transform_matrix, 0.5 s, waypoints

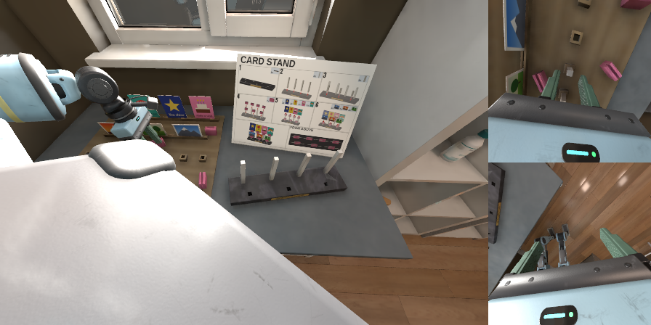R 375 -270 287, 1 1 -100, -1 -100 -1, 110. L 296 502 79, 12 -17 -98, -81 -58 0, 36. Base. Head 38 54. Camera 191 45 481, 46 36 -81, 61 -79 0
right matrix: 1.000 -0.011 0.007 0.375 -0.011 -1.000 0.008 -0.270 0.007 -0.008 -1.000 0.287; gripper: 0.110
left matrix: 0.572 -0.811 0.120 0.296 -0.793 -0.584 -0.171 0.502 0.209 0.002 -0.978 0.079; gripper: 0.036
base: 0.000 0.000 0.000
head: 0.662 0.941

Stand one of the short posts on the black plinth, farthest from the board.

left matrix: 0.571 -0.811 0.125 0.300 -0.792 -0.584 -0.178 0.496 0.217 0.002 -0.976 0.050
